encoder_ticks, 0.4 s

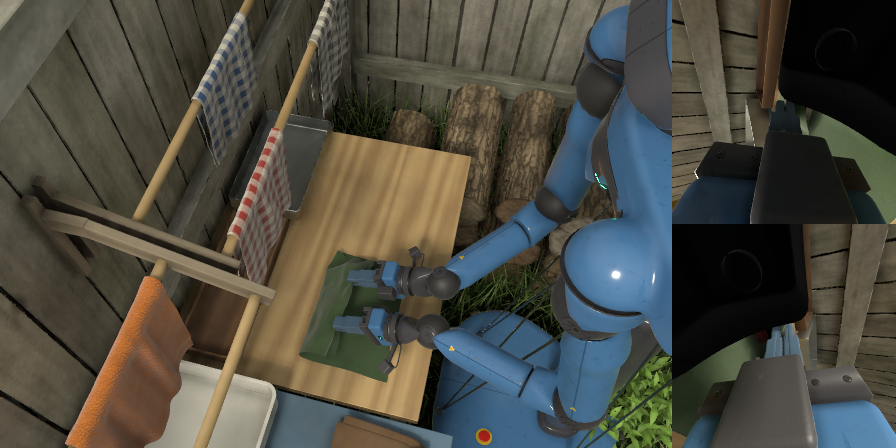R joints -48 -5 91 -66 -50 -13, 502 22 63, 93 -1 -36, 36 0 93, 5. L joints -19 -19 104 -49 -24 -36, 503 145 64, 93 1 -36, -36 -1 -93, 2. Torso joints 704. Base. Camera 289 687 1423, 19 -50 -85, -96 -28 -5
1501,1994,3079,1298,1480,1901,5,1835,1827,3227,1492,1774,1633,2,704,0,0,2048

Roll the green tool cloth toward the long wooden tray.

1510,1988,3194,1488,1394,1714,0,1838,1823,3341,1744,1608,1381,0,704,0,0,2048
